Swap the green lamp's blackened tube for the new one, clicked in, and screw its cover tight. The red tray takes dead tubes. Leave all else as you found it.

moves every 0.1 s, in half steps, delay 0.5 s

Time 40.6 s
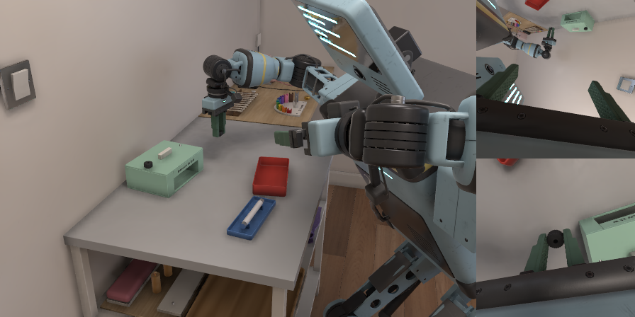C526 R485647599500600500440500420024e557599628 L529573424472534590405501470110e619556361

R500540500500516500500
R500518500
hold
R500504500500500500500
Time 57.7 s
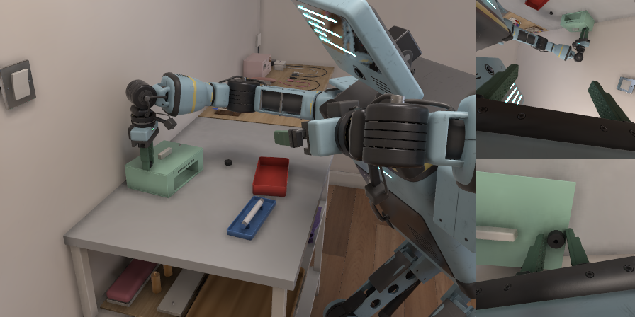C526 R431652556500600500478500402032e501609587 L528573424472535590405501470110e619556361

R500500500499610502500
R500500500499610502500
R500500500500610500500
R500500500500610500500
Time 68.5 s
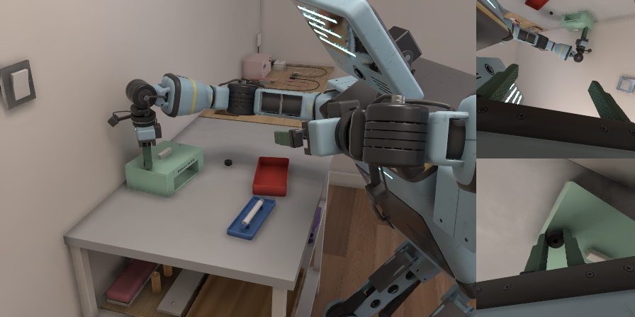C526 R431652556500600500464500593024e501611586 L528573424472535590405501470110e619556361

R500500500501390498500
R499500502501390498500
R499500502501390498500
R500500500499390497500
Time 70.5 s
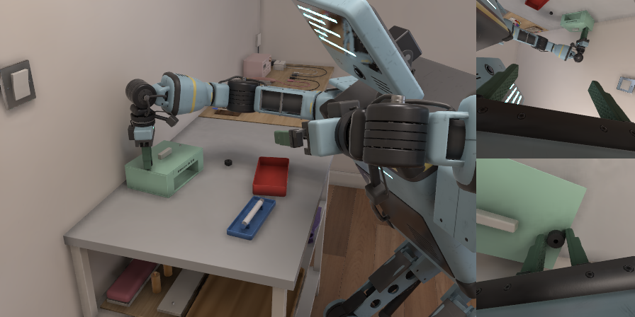C526 R431652556500600500502500400032e501609586 L528573424472535590405501470110e619556361

R500500500500610500500
R500500500501610503500e499496502
R500500500501610503500
R500500500500610500500
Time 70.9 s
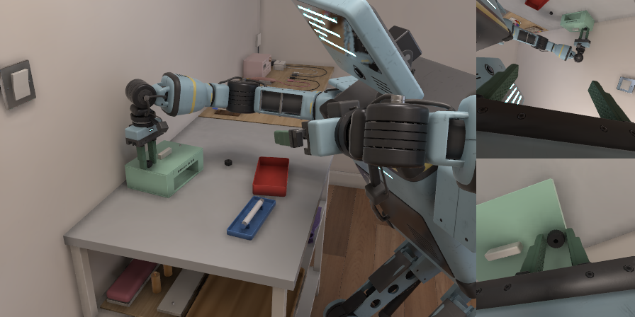C526 R431651556500600500433500426032e501610586 L528573424472535590405501470110e619556361

R500500500500610500500
R500500500500610500500
R501500498499610502500
R500500500501610503500
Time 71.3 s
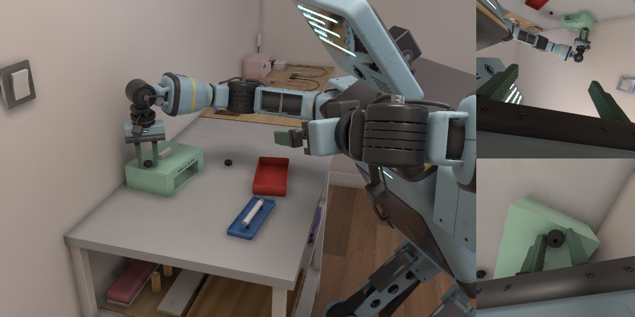C526 R431651556500600500401500489032e501610586 L528573424472535590405501470110e619556361

R500500500502610501500
R500500500500610500500
R500500500500610500500
R500500500500610500500
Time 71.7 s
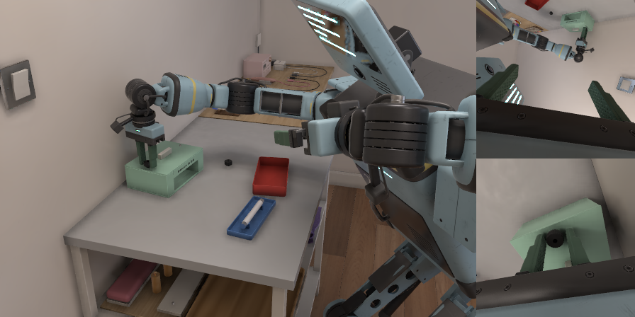C526 R431651556500600500425500566032e501610586 L528573424472535590405501470110e619556361

R500500500500610500500e500498500
R500500500500610500500
R500500500502610501500
R500502500502610501500
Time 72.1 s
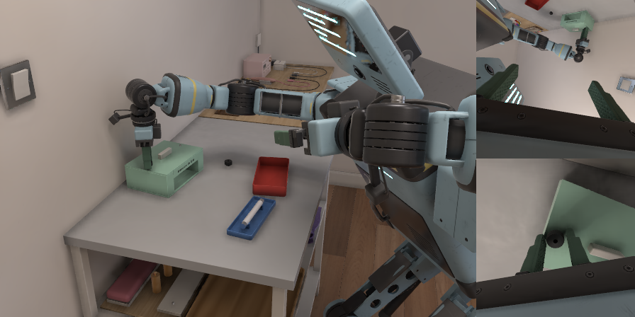C526 R431651556500600500499500600032e501611586 L528573424472535590405501470110e619556361

R500500500500610500500
R500500500500610500500
R500500500502610501500
R500500500502608501500
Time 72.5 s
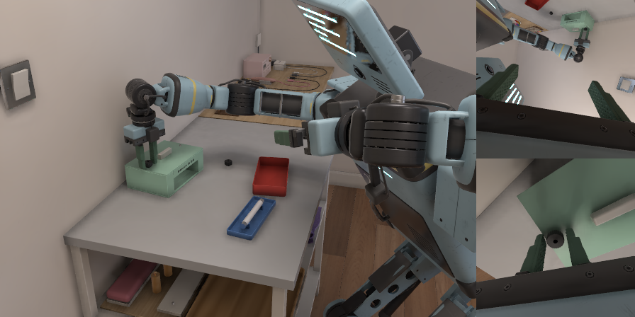C526 R431651556500600500573500568032e501611586 L528573424472535590405501470110e619556361

R500500500499602502500
R500500500499564502500
R500500500500522500500
hold
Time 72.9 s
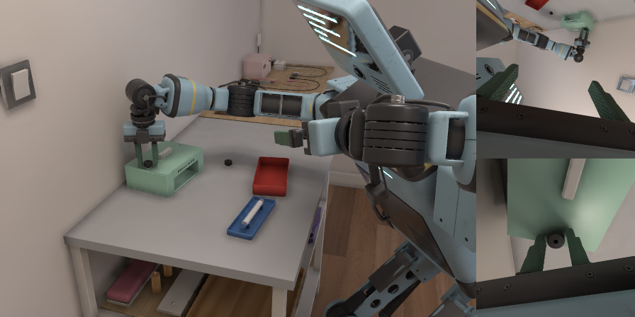C526 R431651556500600500600500491032e500613585 L528573424472535590405501470110e619556361

hold
R500500500500488500468
R499500502500472500500
R499500502500442500500
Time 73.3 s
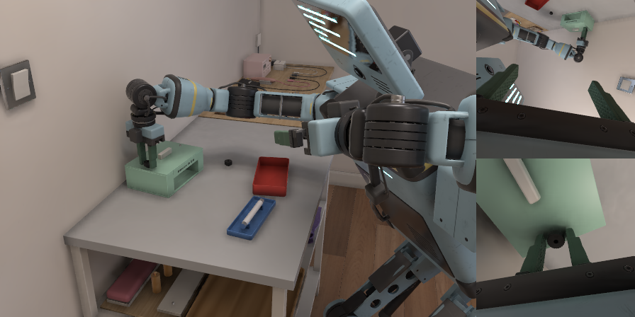C526 R431652556500600500578500437032e501614585 L528573424472535590405501470110e619556361

R499500502500414500500
R499500502500400500500e501488504
R499500502500398500500
R499500502501398498500
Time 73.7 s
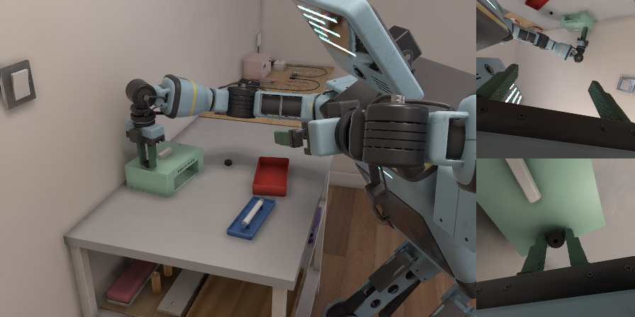C526 R431652556500600500584500445025e500614585 L528573424472535590405501470110e619556361

R499500502501398498500
R499500502501398498500
R499500502501398498500
R499500502501398498500
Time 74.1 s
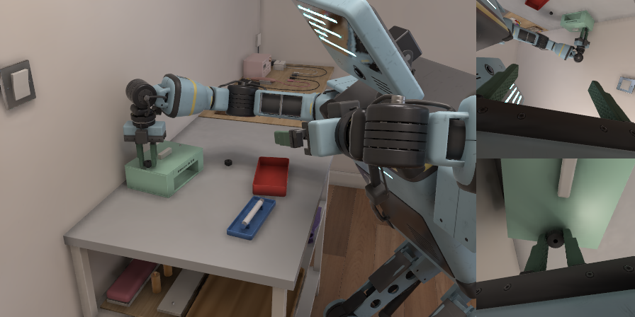C526 R431651556500600500600500503025e501612585 L528573424472535590405501470110e619556361

R499500502501396498500
R499500502501396498500
R499500502500398500500
R499500502500398500500
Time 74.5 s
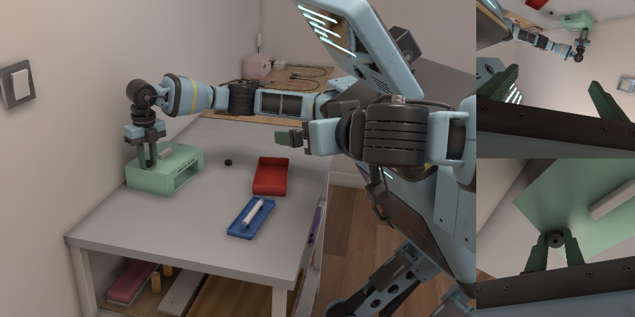C526 R431651556500600500562500578025e501611586 L528573424472535590405501470110e619556361

R499500502501398498500
R500500500500398500500
R500500500500398500500
R500500500501398498500
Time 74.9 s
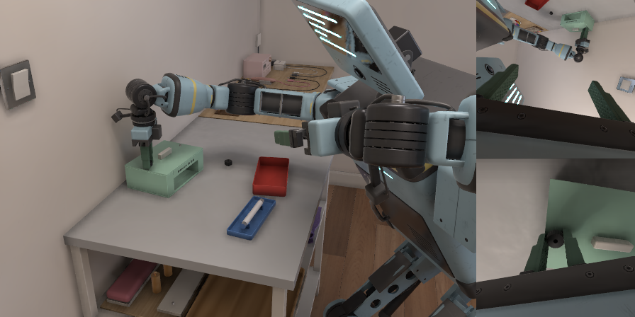C526 R431651556500600500489500599025e501611586 L528573424472535590405501470110e619556361

R500500500500396500500
R500500500500396500500
R500500500501398498500
R500500500501398498500
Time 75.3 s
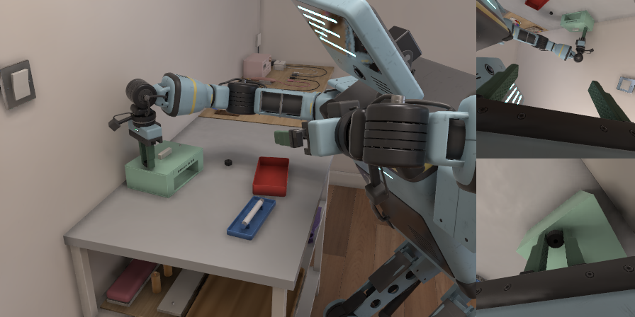C526 R431651556500600500429500571025e501611586 L528573424472535590405501470110e619556361

R500500500498404499500
R500498500498440499500
R500494500
hold
